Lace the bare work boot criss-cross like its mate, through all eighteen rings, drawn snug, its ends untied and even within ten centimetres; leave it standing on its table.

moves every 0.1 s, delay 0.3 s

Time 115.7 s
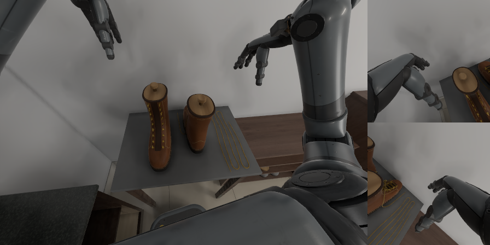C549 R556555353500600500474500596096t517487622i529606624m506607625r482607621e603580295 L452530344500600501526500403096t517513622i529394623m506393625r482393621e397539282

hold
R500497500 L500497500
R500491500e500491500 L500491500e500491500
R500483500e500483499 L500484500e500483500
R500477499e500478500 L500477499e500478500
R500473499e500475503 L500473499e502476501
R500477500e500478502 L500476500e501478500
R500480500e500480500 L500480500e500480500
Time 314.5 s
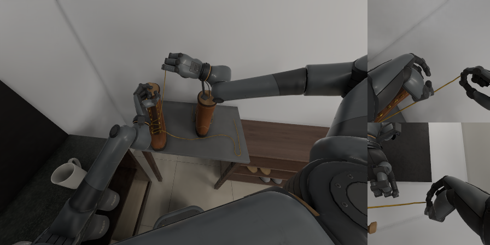C549 R483554368416509553454437437000t517539608i524551609m506545566r487542558e598533306 L469577362564483575576525440003t517467608i525439609m506457575r487460566e412616240

L500500500500501500500
R500500500
hold
hold
hold
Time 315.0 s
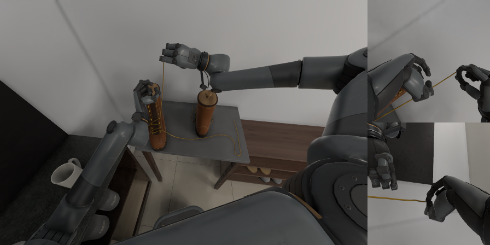C549 R482549372415507552453444431000t517539608i524551609m506545566r487542558e595532308 L470574363568480570573523436003t517467608i525439609m506457575r487460566e410615242

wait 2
L503499504
L508498508
L512498513
L514497516
L513497515
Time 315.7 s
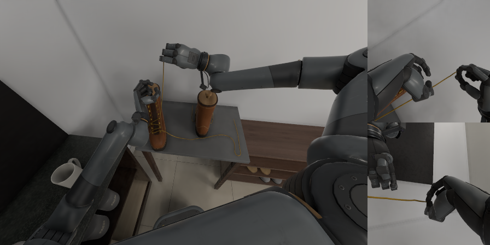C549 R482549373415507552453444431000t517539608i524551609m506545566r487542558e596532308 L471574364568480570573523436003t517467608i525439609m506457575r487460566e410615243

L511497512
L508497507
L504498504
L502499502
hold
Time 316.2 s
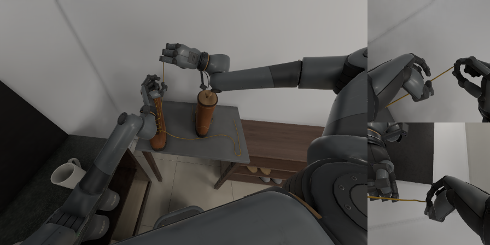C549 R482549373415507552453444431000t517539608i524551609m506545566r487542558e595532308 L477573371568479570573523436003t517467608i525439609m506457575r487460566e415614251

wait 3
Lt501497500i500503500
Lt500495500i499505500
hold
Lt500496500i500505500
Lt500497500i499505500
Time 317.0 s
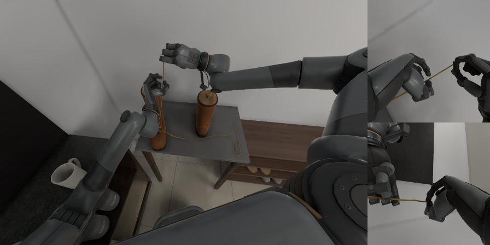C549 R482549373415507552453444431000t517539608i524551609m506545566r487542558e595532308 L479572372568480570573523436002t517467607i525440609m506457575r487460566e416614253

Lt500497500i499505500
Lt500496500i499505499
Lt500495499i499506498
Lt500495499
Lt501498498i500503498m500500499
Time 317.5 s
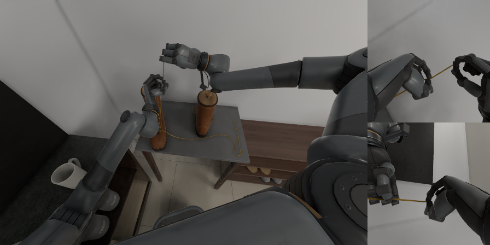C549 R482549373415507552453444431000t517539608i524551609m506545566r487542558e595532308 L479572372568480570573523436000t517462608i524447610m506457575r487460566e416614253

Lt501495497i500505497m500500497r500499498
Lr500500497
Lm500500497
Lm500500497r500500497
Lm500500497r500500497
L500499500m500500497
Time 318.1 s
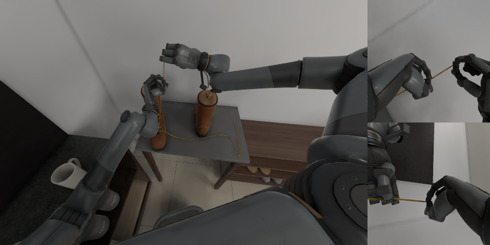C549 R482549373415507552453444431000t517539608i524551609m506545566r487542558e595532308 L479572372568480570573523436000t517460608i524449609m506456573r487460564e416614253

L500498500m500500497r500500497
L500497499m500500497r500499498
Lm500500497r500499498
Lm500499498r500499499
Lr500499499
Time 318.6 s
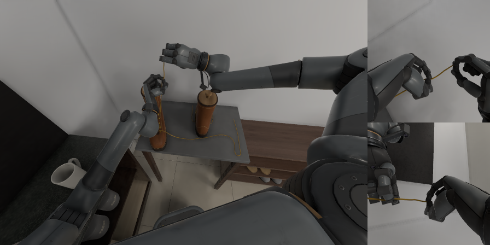C549 R482549373415507552453444431000t517539608i524551609m506545566r487542558e595532308 L479572372568480570573523436000t517460608i524449609m506456568r487460560e416614253

Lm500499499
hold
L500499500
R503501498
R508502495501500501500 L499498500
R513504492502500503500t500502498i500499498m500499502r500500502 L500497500
R516505490502500504500t500497499i500505499m500499505r500499505 L500496500
R514505492502500503500t500493500i501509500m500500506r500498507 L500496500
